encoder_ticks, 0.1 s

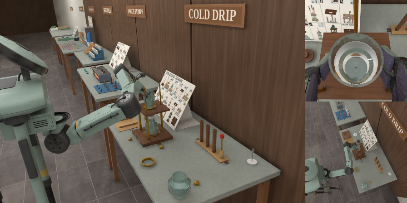R joints 22 109 -76 101 -108 93 79, 784 252 291, 65 0 -76, -1 -100 0, 73. Torso joints 601. Base. Camera 254 -1136 854, 34 86 -38, 92 -40 -7
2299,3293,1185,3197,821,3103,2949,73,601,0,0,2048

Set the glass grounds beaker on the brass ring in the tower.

2302,3286,1177,3208,813,3099,2957,65,601,0,0,2048
